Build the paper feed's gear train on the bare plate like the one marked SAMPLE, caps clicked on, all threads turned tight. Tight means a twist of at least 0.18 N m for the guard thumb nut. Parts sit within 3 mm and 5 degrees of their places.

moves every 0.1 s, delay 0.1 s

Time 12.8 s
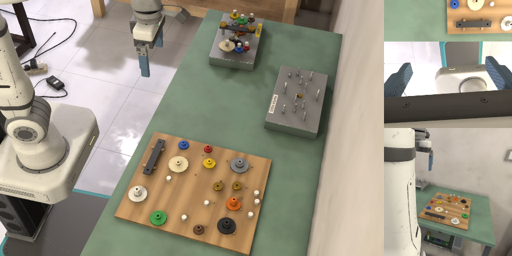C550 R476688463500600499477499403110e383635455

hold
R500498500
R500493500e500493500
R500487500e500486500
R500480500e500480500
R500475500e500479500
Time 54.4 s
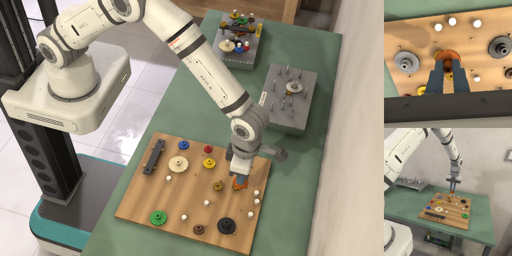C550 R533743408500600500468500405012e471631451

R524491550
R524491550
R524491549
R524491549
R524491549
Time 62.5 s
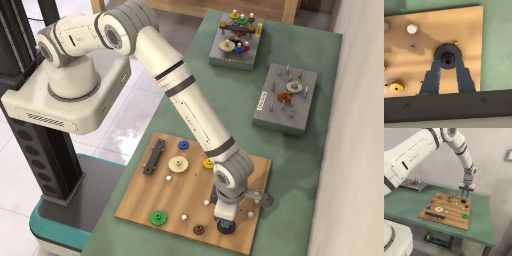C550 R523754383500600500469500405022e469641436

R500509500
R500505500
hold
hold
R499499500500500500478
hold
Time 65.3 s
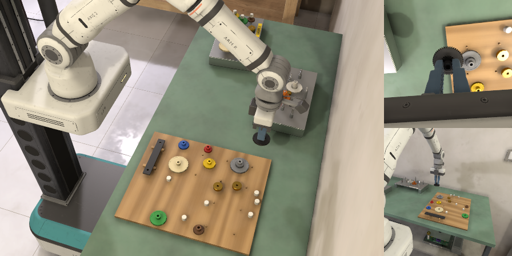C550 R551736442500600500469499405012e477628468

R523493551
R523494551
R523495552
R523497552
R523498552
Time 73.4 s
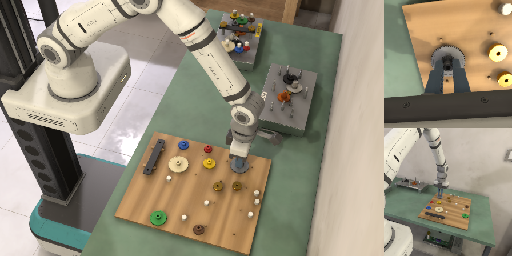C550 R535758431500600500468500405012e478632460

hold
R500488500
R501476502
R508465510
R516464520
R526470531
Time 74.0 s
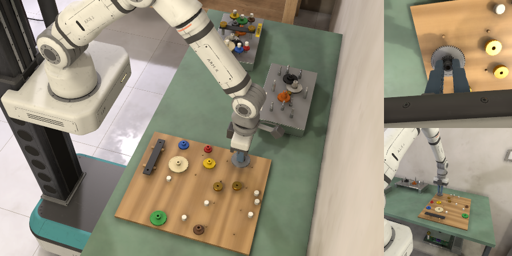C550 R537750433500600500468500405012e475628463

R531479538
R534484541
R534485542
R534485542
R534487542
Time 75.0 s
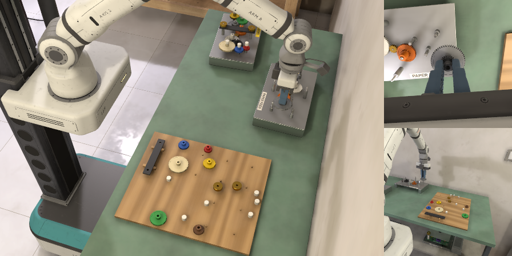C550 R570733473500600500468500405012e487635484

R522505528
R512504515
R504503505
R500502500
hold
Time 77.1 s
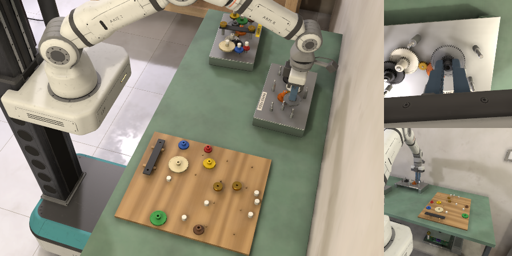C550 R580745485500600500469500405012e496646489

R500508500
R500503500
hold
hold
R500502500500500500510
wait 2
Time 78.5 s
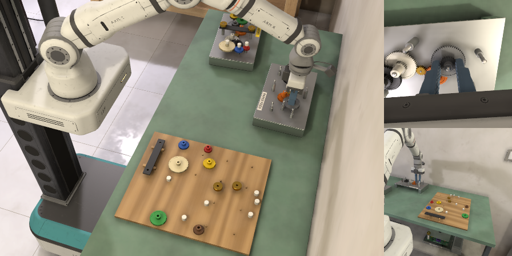C550 R580748485500600500469500405022e497648489

R490466494
R478467487
R465479479
R456494474
R452503471
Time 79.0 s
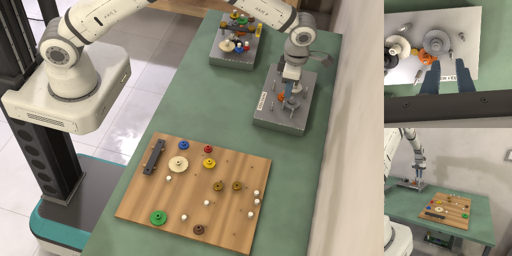C550 R572735480501600500469500405022e488636487

R452505471
R451506471
R452508471
R452510471
R452512471
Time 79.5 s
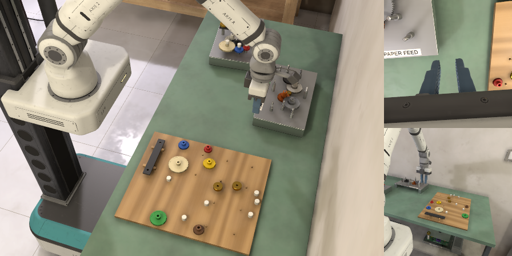C550 R547738465501600500469500405022e475622480

R452512472
R453512472
R453512471
R453513471
R452512471
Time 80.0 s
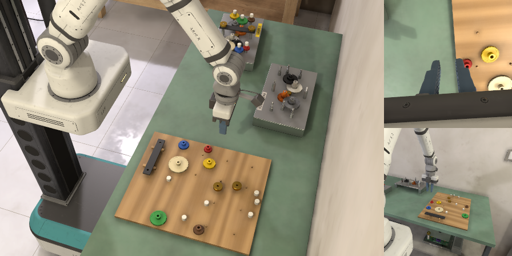C550 R522744451501600500469500405022e464616473

R452512472
R453512472
R456512473
R464509478
R475506485
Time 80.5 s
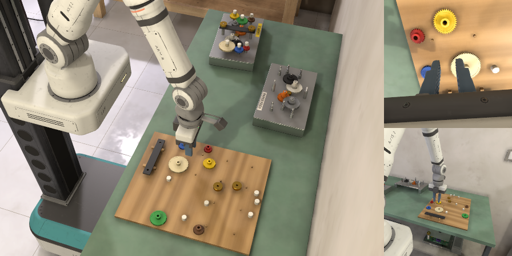C550 R498751436501600500469501405022e456614463

R487503493
hold
hold
hold
R500507500500501500500
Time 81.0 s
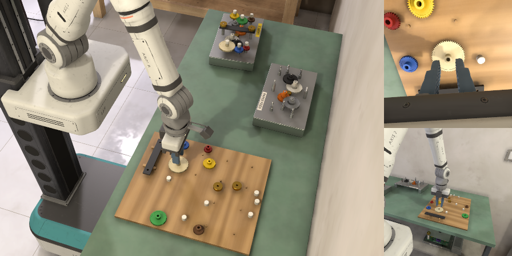C550 R491752433500600500469500405022e454613461

R500514500
R500516499
R500513499
R500509500
hold
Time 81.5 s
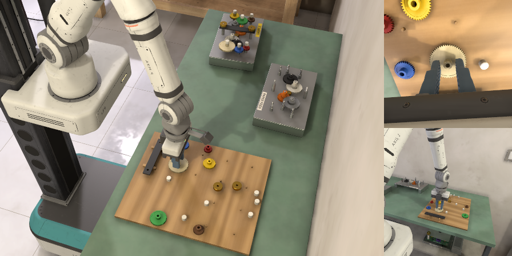C550 R491758432500600500468500405022e457617458

R500501500
hold
R500500500500500500478
hold
hold
hold
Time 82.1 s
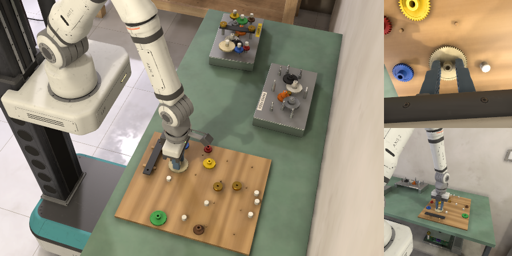C550 R491759432500600500468500405017e458617457

hold
hold
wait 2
R499488500
R501476502
R510467510
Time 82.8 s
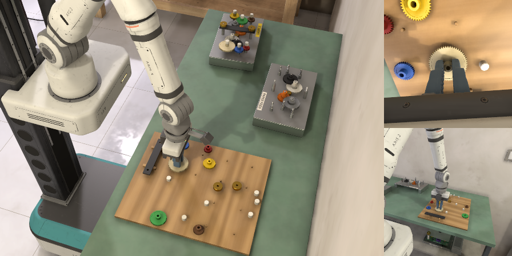C550 R491756432500600500468500405012e457616458

R522466519
R535474528
R540485534
R543491537
R544491537
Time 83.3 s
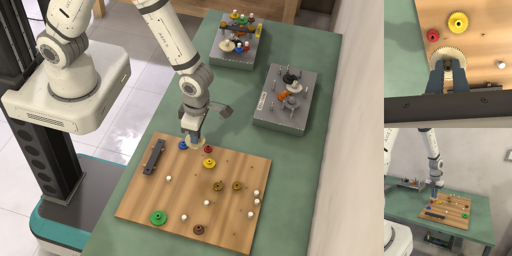C550 R505744445500600500468500405012e455611469

R543490537
R543491537
R543491537
R543491537
R543491536
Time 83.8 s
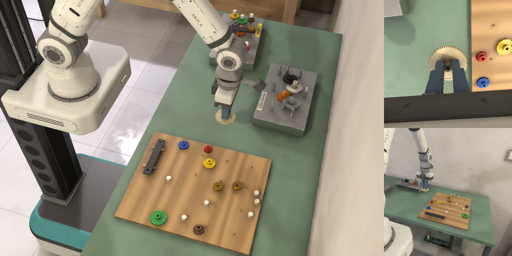C550 R528739463500600500468500405012e464614479

R543491536
R543492536
R543494537
R543497537
R543499537
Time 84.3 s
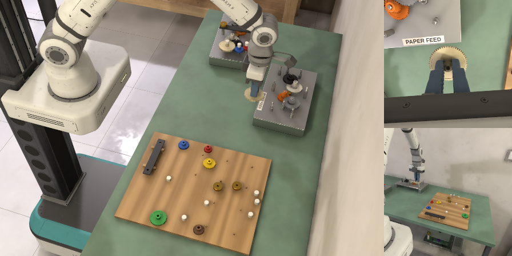C550 R551735482500600500468500405012e475621488

R543500536
R544500536
R544500537
R543500537
R543501537
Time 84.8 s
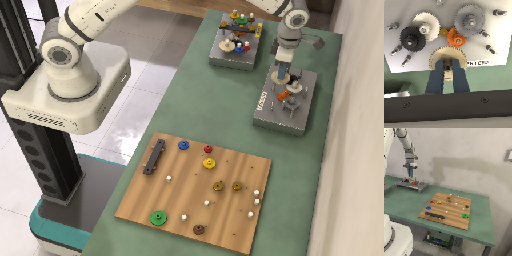C550 R574735501500600500468500405012e488635497

R542502535
R536504530
R528505524501499499500
R516505513
R506504505
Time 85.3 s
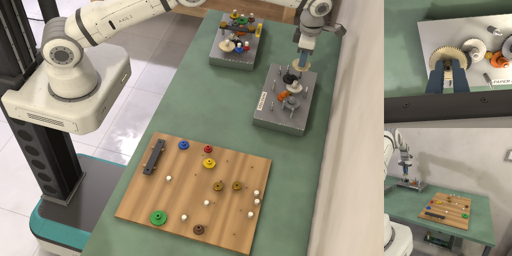C550 R592737516500600500468500405012e501657505

hold
hold
hold
hold
R500505499
R500510499
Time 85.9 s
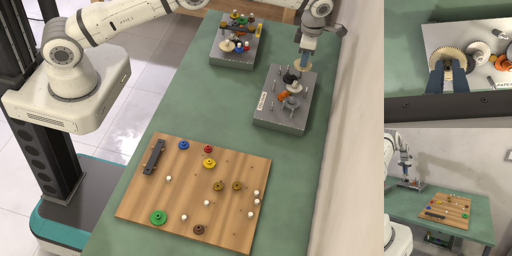C550 R592738517501600500469501405012e502660505

R500511499
R500508500
R499506500
R500506500
R500504500
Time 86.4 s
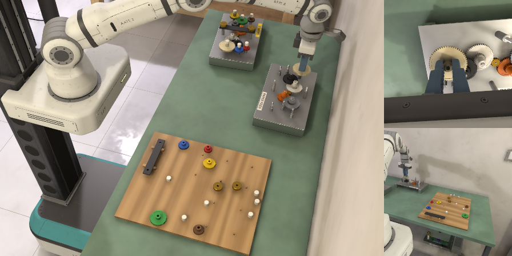C550 R592743516501600500469501405012e503661505

hold
hold
hold
R500506500
R500512500
R500513500
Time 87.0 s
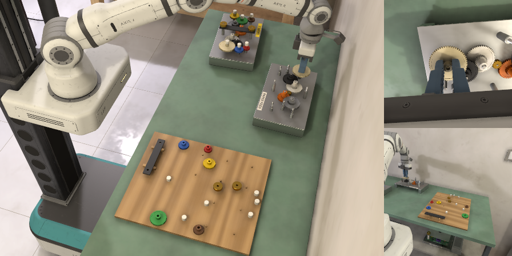C550 R592744516501600500469501405012e503662505

R500507500
hold
R500501500
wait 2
R500501500500500500510
hold
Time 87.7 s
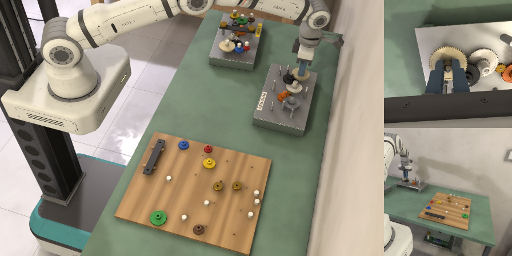C550 R592748516501600500469501405012e503664505

hold
hold
hold
hold
R499488500
R498475499
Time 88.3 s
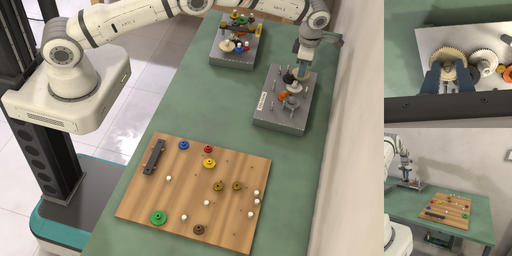C550 R592748516500600500469501405022e504664505

R489466493
R477468485
R465479475
R456493469
R453502467
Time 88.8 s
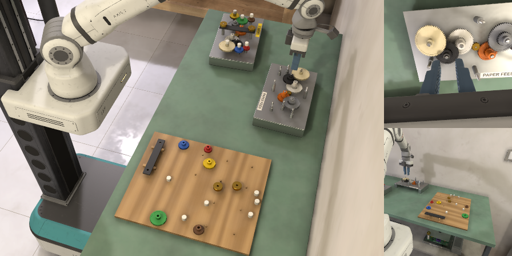C550 R582735509501600501469501405022e496647502

R452502468
R452502467
R452503467
R452505467
R452507467499500501500
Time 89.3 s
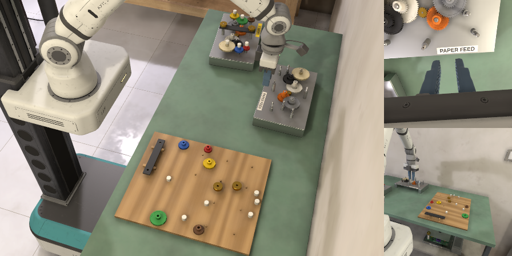C550 R557736492501600501469501405022e481627494

R452509467
R453511468
R454512468
R454513468
R453513468
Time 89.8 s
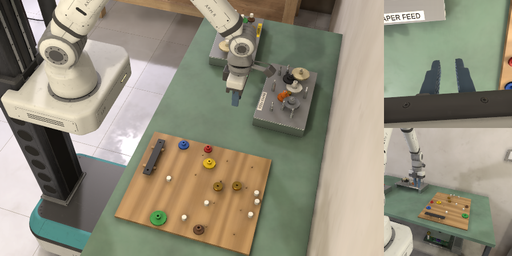C550 R532742476501600500469500405022e469617486

R453513468
R454513468
R454513468
R454513468
R456512469
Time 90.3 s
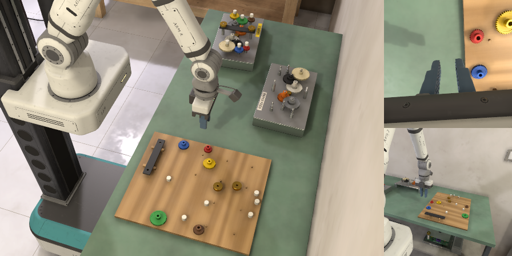C550 R508749460500600501469501405022e461612477

R464509475
R475506483
R487503492
hold
hold
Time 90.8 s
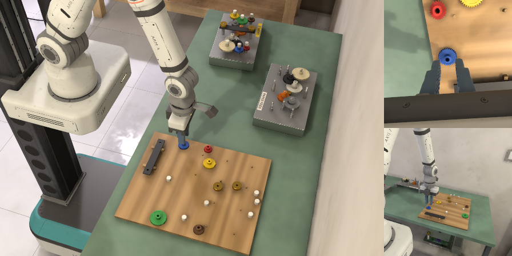C550 R494752450500600500469501405022e456611470

hold
R500507500
R500514501
R500517501500501500500
R501514501
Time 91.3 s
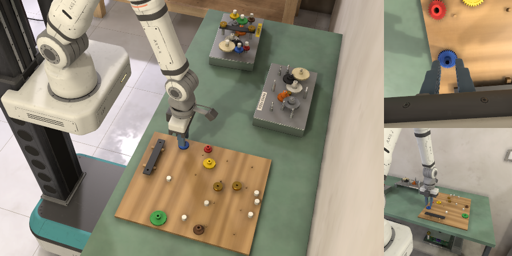C550 R494756451500600500469500405022e458613469

R500509500
R500504500
hold
hold
R500500500500500500478
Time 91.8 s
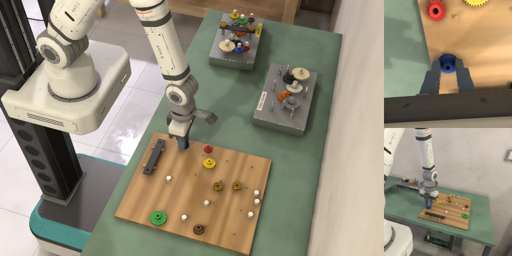C550 R494759451500600500468500405022e461615467

hold
hold
hold
hold
hold
R500487500
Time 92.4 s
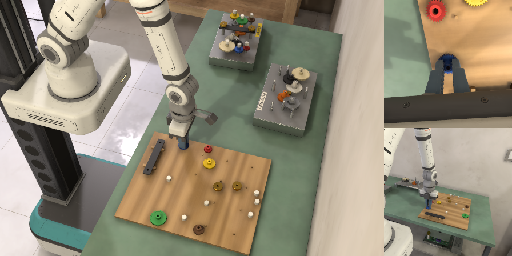C550 R494759451500600500468500405012e461615467

R502474502
R512466511
R525468521
R537476530
R543486535
